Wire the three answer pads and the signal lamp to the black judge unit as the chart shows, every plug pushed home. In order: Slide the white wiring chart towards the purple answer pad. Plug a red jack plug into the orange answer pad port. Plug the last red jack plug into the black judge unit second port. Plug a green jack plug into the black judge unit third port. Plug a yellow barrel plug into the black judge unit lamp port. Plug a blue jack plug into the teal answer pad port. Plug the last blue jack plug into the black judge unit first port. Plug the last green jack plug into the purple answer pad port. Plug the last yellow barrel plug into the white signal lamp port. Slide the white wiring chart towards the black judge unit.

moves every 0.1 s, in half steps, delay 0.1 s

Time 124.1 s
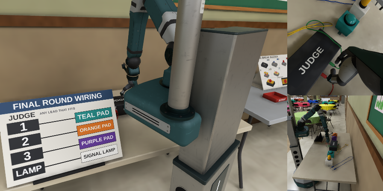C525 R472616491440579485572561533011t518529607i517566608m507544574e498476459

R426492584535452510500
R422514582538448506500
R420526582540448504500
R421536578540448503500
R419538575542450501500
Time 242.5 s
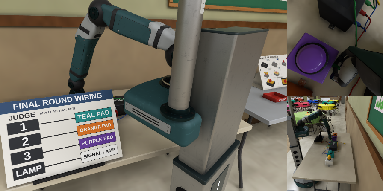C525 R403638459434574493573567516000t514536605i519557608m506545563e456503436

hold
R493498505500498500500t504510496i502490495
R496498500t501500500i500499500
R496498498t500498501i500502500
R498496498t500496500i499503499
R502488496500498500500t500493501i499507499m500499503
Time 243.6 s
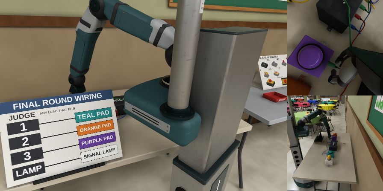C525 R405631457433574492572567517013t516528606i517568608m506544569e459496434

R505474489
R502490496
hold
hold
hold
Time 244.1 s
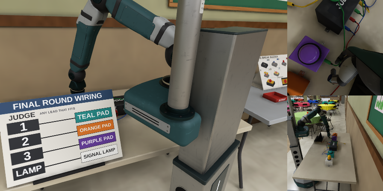C525 R407626454433574491572567519011t517529606i517566608m506543574e461491432

hold
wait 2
R508478515502488500500t499489501i499512500
R517458532506476503500t497484509i498519510
R522448559509464505500t497483510
R519454581515456508500t498489508i499509507
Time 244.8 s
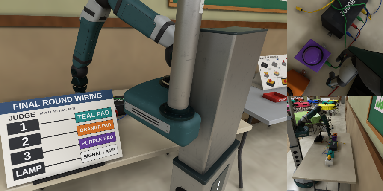C525 R409620458434574486569567528030t516517612i516580614m506543574e464487434

R513470600519454508500t498494503
R508486608521456508500t499497502
R504500611523458507500t500499501
R499506613527460507500t502500500
R499512613530460505500
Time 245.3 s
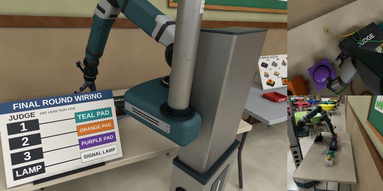C525 R411615484438574473546562564041t514508618i515585618m506543574e472486445

R501516613532460504500
R502524609534460504500
R502530605538462502500
R504536603542462501500
R507540599544464501500
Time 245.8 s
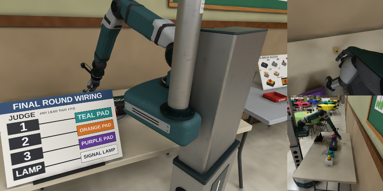C525 R411621511446580475517539590041t515508617i515585618m506543574e474497457

R506544587542468499500
R506544575540472499500
R505540563536478498500
R504532551530482497500
R505518531518490498500
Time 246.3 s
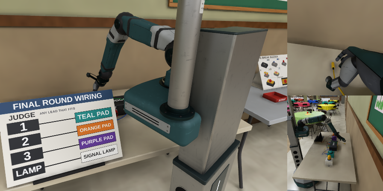C525 R413632532453588491492506599041t515508617i515585618m506543574e476513466

hold
hold
R500500500
R500504500
R500518500
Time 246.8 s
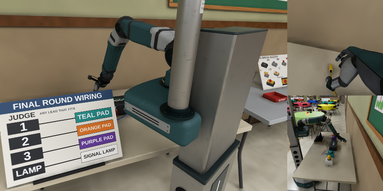C525 R413633534453588494489501599041t515508617i515585618m506543574e477517468

R502534500
R502544498
R502542498
R502534500
R502528500
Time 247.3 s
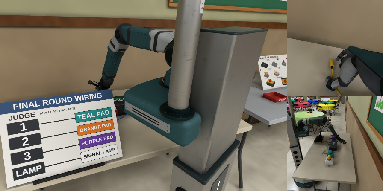C525 R414642534454588494489501599041t515508617i515585618m506543574e476524469

hold
R500506500
hold
R500500500
Rt500503497i500495493
R496502500502498498500t501512490i501488490
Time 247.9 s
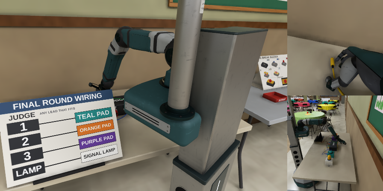C525 R414645534453588494489501599041t516508617i515585618m506543574e476528469

R492506501502496498500t501511490i501489491
R488508501502494496500t501509493i502490496
R486510496500494496500t501506497i501494499
R485506494500492496500t501508499i501495500
R483504494501492494500t500504500i500499500
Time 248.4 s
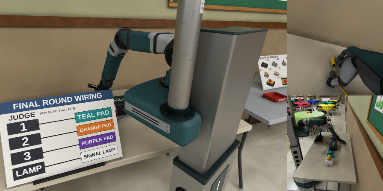C525 R412646534456589494485500599020t517522607i517570608m506543574e475530468

R485502494501492494500t500503498i501493497m500500499
R487502492503490492500t500500501i500497500m500500501
R489502491503488492500t500502501
R489502487503488490500t500502500i500498500m500501500
R489500487501488490500t501510496i502490496m500500497
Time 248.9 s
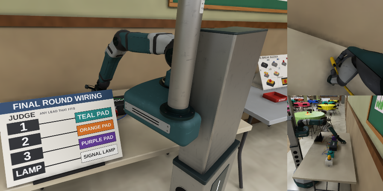C525 R408647532462592492477499597012t517527607i518565607m506543574e474532467

R491500487503488490500t500502499i500497499m500500499
R493500487503488492500t500498501i499504502m500500501
R495500487503490492500
R497500488501490494500
R498500486501492494500i500501500
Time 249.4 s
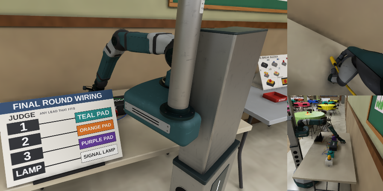C525 R406647529470595490467499594010t517529606i518565608m506543574e472531466

R499500488502492496500
R499498490502494496500
R499498494
hold
hold
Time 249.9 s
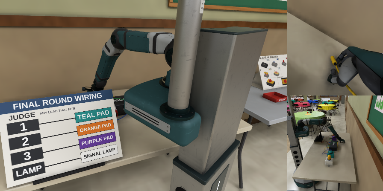C525 R406647526475596490462499592011t517528606i518566608m506543574e472530465

hold
R497500494498500500500
R493498489
R489498487
R489500487500498500500
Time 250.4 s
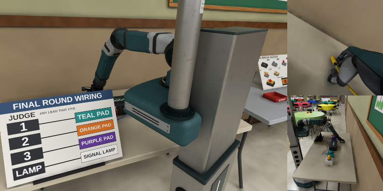C525 R406647525475596489461500592011t517528606i518566608m506543574e471529464

R488500483500496500500
R488500481500494500500
R491498477500492498500
R493500475502490496500
R493498473503488494500
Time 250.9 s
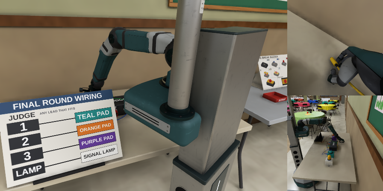C525 R403647520476596488458500591011t517528606i518566608m506543574e469528463

R495500473503488492500
R497498475503486492500
R499500474505484491500
R501500476505484491500
R502498480505486492500
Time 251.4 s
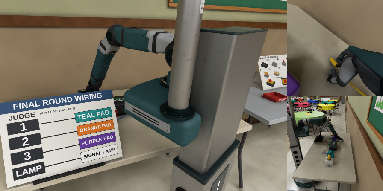C525 R402647514483598489447500585011t517528606i518566608m506543574e467525461

R504498484505488494500
R501500488505490494500
R501500492
R500500496
hold
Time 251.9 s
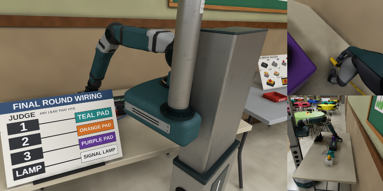C525 R403647510490599492439500579011t517528606i518566608m506543574e467523459

hold
hold
R498500496498504504500
R497498490495510508500
R496498485493512509500
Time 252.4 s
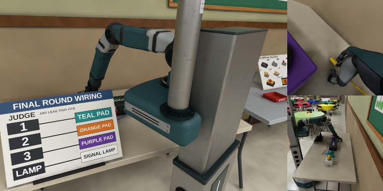C525 R403647510489599491440500580011t517528606i518566608m506543574e466523459

R494498485493512509500
R495498487493512509500
R497498490495510508500
R496498496
R494500501
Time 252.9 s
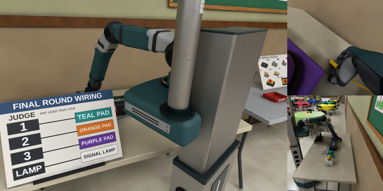C525 R401646506480597487449500586011t517528606i518566608m506543574e466522458

R491500505
R493500505
R496498504
hold
hold
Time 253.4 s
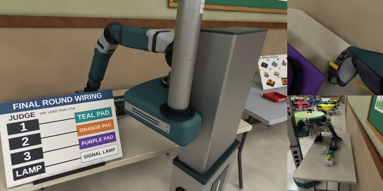C525 R400646507479597487449500586011t517528606i518566608m506543574e465523458

hold
Rt500505500i500495500
hold
Ri501495500
Ri501495500
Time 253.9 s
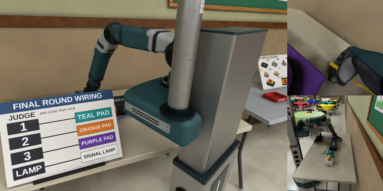C525 R400646507479597487449500586007t517531607i518562608m506543574e465523458

Rt500497500i500499500
Rt501504497i501494496m500500499
Rt502513493i502488492m500500497
Rt502519490i503484490
Rt502516491m500500497
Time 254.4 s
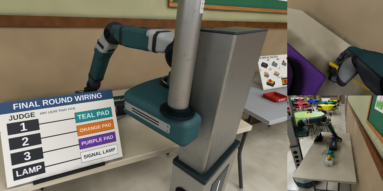C525 R400646507479597487449500586003t518533605i519558606m506544573e465523458

Rt502517491i503484491m500500497
Rm500500497
Ri503483490m500500497
Rm500500497
hold
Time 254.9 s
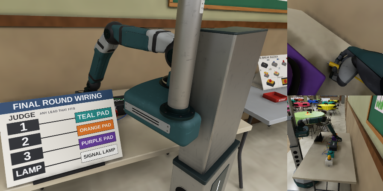C525 R400646507479597487449500586000t517536604i519558607m506544568e465523458

Rt503515492m500500497
hold
R500502500
R500506500i504483488m500501498
R500508500
R500506500
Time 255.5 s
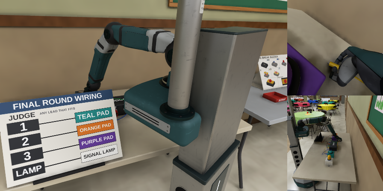C525 R400647507479597487449500586000t517536604i518558607m506544564e465523458

R500506500
hold
hold
R500502500500500500500
hold
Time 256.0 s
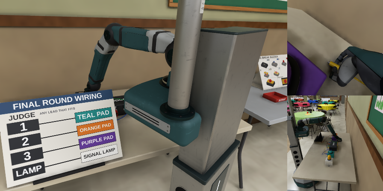C525 R400648507479597487449500586001t517536604i519558607m506545562e465524458

hold
R500484500
R502460502
R507434511498504500500
R514420522496508500500
R523414531494510497500
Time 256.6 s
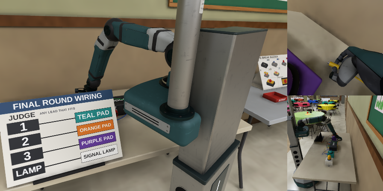C525 R400641508479597487450501587001t517535604i519558607m506545562e466518458

R534418534492512497500
R552428538490516497500
R566442540490520497500
R580456541488522497500
R586468540488524497500
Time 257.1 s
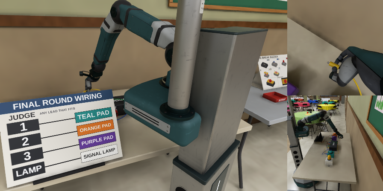C525 R411621516479596484462507592001t517535604i519557607m506545562e475501460

R590476536486524496500
R593478535486526496500
R596482527486524496500
R598482521486524496500t504515493
R599484513486524496500
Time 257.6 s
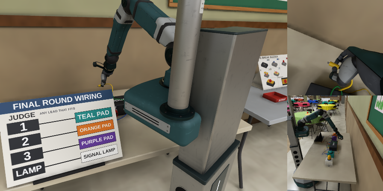C525 R434614525477595478484519597001t517535604i519557607m506545562e486491464

R602488507484524496500
R601492499484524496500
R602492491484524496500
R602494485486524496500
R603496483486524496500
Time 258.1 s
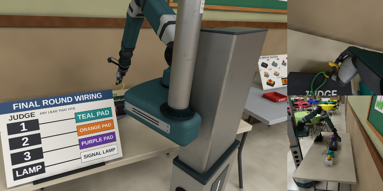C525 R459611525474592472506531595001t518535605i519557607m506545562e498483465

R601498483484524496500
R599500481484524496500
R599500477486526496500
R601502475486528498500
R600504473486528498500
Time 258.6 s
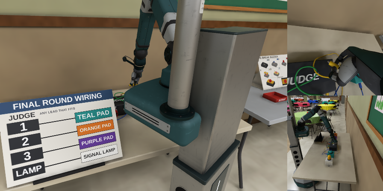C525 R484611519469589467528542587001t519535605i519557607m506545562e509478465

R598506471486528498500
R598506471486528498500
R600506469486528498500
R598508469486530500500
R598508469486532500500
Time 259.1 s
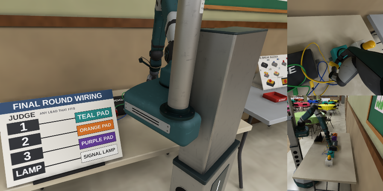C525 R509612511461585466549551571001t519535605i519557607m506545562e522475465

R596506469486532500500
R596506469486532500500
R588506472488530501500
R578506473490528501500
R561504479492522501500
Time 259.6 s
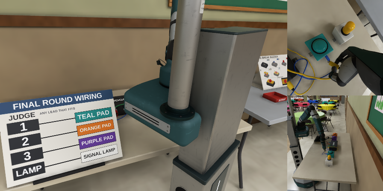C525 R532613503451581468566558548001t519535605i519557607m506545562e537475465

R546504483494516501500
R525502491496510502500
hold
hold
Rt502515494i504482488
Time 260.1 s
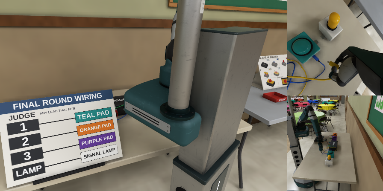C525 R542614500446579471571561536001t519535605i519557607m506545562e543475464

hold
hold
hold
R500500500500500500500t502516492
R506504503502502500500
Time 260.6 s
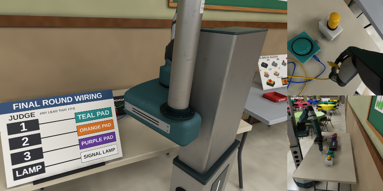C525 R542614500446579471571561536001t518534606i519557607m506545562e543475464

R515510508506504499500
R527520513512508497500
R536528518519512496500
R546534521525514495500
R556540524527516493500
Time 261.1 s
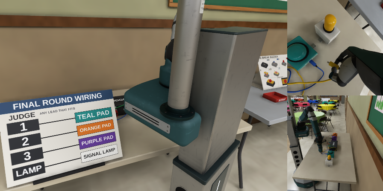C525 R547618503446582480574557536001t518534606i519557607m506545562e546477466

R559544527529518491500
R561544527529518491500
R557542527529516491500
R554540524527514491500
R546536519523512493500
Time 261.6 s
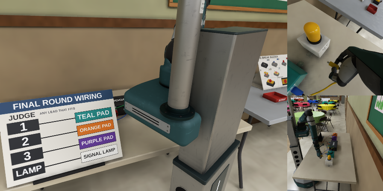C525 R561629510452587508583542537001t518534606i519557607m506545562e555487470

R540534517519510492500
R529534511515506494500
R517532506
R508522501
hold
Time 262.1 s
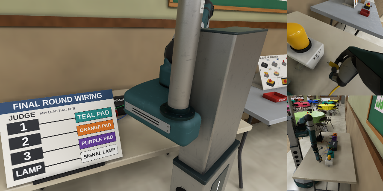C525 R570638515457587524587533537001t518534606i519557607m506545562e561498473

R502502500
hold
R500500500
hold
hold
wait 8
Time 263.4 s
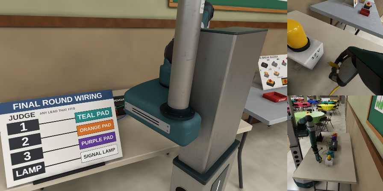C525 R570639515458587524587532537001t518534606i519557607m506545562e561499474

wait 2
R494500517502498498500
R486500535504494498500
R484500538504494498500
R488500531
R492500517
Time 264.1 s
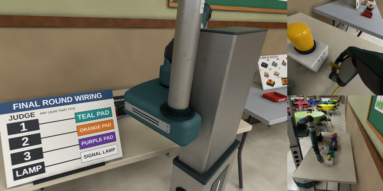C525 R568639521458587525586531540001t518534606i519557607m506545562e559500475

hold
hold
hold
R500500500500502502500
R500500502498504504500
R499500506
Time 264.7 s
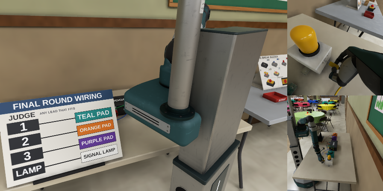C525 R567639523457587525586531540001t518534606i519557607m506545562e558500476

R499500508498502502500
R497502510
R497500508
R498500504500500500500
hold
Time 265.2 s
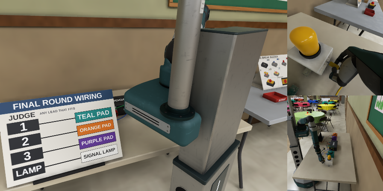C525 R567640524456586525586534538001t517535605i519557607m506545562e558501476

hold
R500500502
hold
R498500504
R497500506
